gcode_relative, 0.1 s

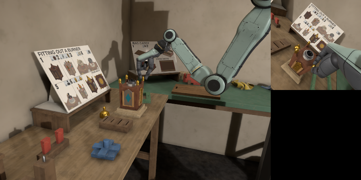R 596 -109 202, 7 1 -100, 98 18 8, 2, tips 19 40 149, 22 68 151, 8 54 75, -13 51 67. Base. Camera 307 937 455, 29 -91 -30, -95 -31 2

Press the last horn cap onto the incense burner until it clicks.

G91 G1 X-0.3 Y-0.2 Z1.2 A0.0 B0.0 C0.0 S0.0
M100 (thumb) -3.9 -15.5 6.0
M100 (index) -2.5 15.0 7.5
